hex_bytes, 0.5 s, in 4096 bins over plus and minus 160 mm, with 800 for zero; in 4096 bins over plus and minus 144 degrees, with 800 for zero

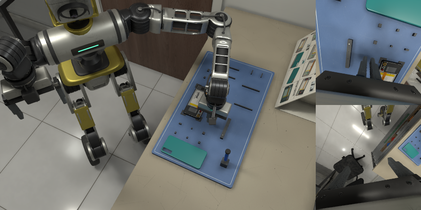R -347 678 450, 0 100 0, 92 0 40, 110. L 167 1013 592, 0 100 0, -89 -1 45, 10. Base. Camera 1059, -3 83 55, 100 4 0

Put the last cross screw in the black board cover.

80080080080080080000090C55582C800800800E92800800800
